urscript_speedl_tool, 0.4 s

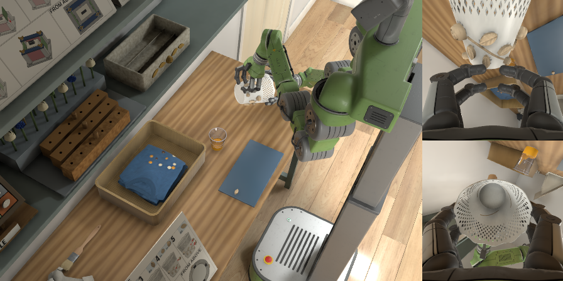R 273 1445 1433, -89 -14 -43, 36 35 -86, 112, tips 18 -64 147, 18 64 147, -18 64 147, -18 -62 147. L 175 1373 1366, -34 94 -5, 45 12 -89, 20, tips 18 18 130, 18 -18 131, -18 -18 131, -18 18 130. Base. Camera 1606, 2 78 62, 100 -3 0

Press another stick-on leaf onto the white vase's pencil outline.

speedl(in_tool([-0.001, 0.001, 0.000, 0.00, 0.00, 0.00]), a=5) # right
rq_move(59) # right
set_thumb([0.000, 0.000, 0.000]) # right
set_index([0.000, 0.002, 0.000]) # right
set_middle([0.000, 0.000, 0.000]) # right
set_ring([0.000, 0.000, 0.000]) # right
speedl(in_tool([0.003, 0.004, 0.013, 0.00, 0.00, 0.00]), a=5) # left
rq_move(215) # left
set_thumb([0.000, 0.000, 0.000]) # left
set_index([0.000, 0.000, 0.000]) # left
set_middle([0.000, 0.000, 0.000]) # left
set_ring([0.000, 0.000, 0.000]) # left
set_base([0.000, 0.000, 0.000])
